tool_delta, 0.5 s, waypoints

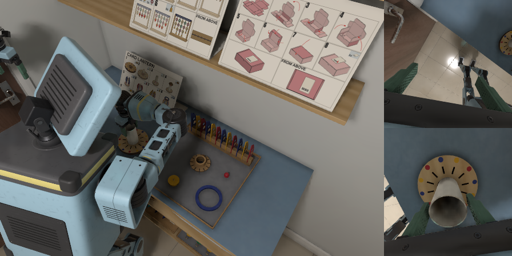R -317 1044 877, 0 100 0, 59 0 81, 68. L -747 694 889, -1 100 0, 97 1 -26, 110. Base. Camera 1157, 0 76 65, 100 0 0

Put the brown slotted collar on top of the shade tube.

R499500458500500500500 L500500500 B500500500
